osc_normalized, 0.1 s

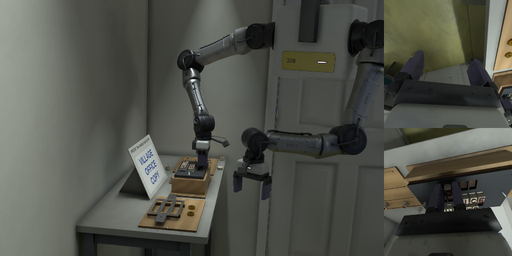R 164 -413 99, 0 0 -100, 86 50 0, 20. L 449 -2 138, 0 0 -100, 0 -100 0, 94. Base. Camera 1644 666 612, -78 -60 -19, -62 79 3

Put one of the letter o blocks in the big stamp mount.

[0.001, 0.000, 0.046, -0.001, -0.001, -0.028, 0.23, 0.000, 0.000, 0.000, 0.000, 0.000, 0.000, -1.00, 0.000, 0.000, 0.000]
